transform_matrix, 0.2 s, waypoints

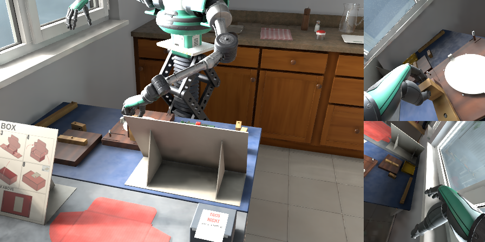R 399 -332 1158, 0 -1 -100, 98 21 0, 96, tips 15 -12 123, 21 106 124, 4 106 125, -13 107 122, -28 104 102. L 540 256 883, 7 -13 -99, -45 88 -15, 17, tips 15 -31 124, 24 -63 125, 5 -62 126, -10 -43 56, -22 -42 51. Base. Camera 1293 1301 1542, -62 -63 -46, -71 70 0
right matrix: -0.206 0.979 0.003 0.399 0.979 0.206 -0.007 -0.332 -0.007 0.001 -1.000 1.158; gripper: 0.096; thumb: 0.015 -0.012 0.123; index: 0.021 0.106 0.124; middle: 0.004 0.106 0.125; ring: -0.013 0.107 0.122; little: -0.028 0.104 0.102
left matrix: -0.890 -0.450 0.071 0.540 -0.456 0.880 -0.135 0.256 -0.002 -0.152 -0.988 0.883; gripper: 0.017; thumb: 0.015 -0.031 0.124; index: 0.024 -0.063 0.125; middle: 0.005 -0.062 0.126; ring: -0.010 -0.043 0.056; little: -0.022 -0.042 0.051
base: 0.000 0.000 0.000

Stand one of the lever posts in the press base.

right matrix: -0.206 0.979 0.003 0.399 0.979 0.206 -0.006 -0.332 -0.007 0.002 -1.000 1.158
left matrix: -0.890 -0.450 0.071 0.540 -0.456 0.880 -0.135 0.257 -0.002 -0.152 -0.988 0.878; gripper: 0.002; thumb: 0.017 -0.054 0.116; index: 0.022 -0.051 0.121; middle: 0.005 -0.049 0.119; ring: -0.010 -0.043 0.055; little: -0.021 -0.041 0.051
